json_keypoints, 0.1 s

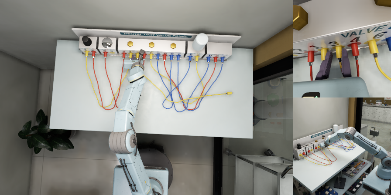R 824 99 58, 77 2 -64, 2 -100 -1, 25. Base. Camera 494 35 1264, 9 1 -100, 5 -100 0
{"arm": {"points": [732.1, 97.2, 134.6, 823.7, 121.8, 57.8, 824.4, 76.6, 57.4]}, "base": [0.0, 0.0, 0.000]}

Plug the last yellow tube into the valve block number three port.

{"arm": {"points": [731.4, 98.0, 134.5, 823.1, 122.7, 57.7, 823.8, 77.5, 57.4]}, "base": [0.2, 0.0, 0.000]}
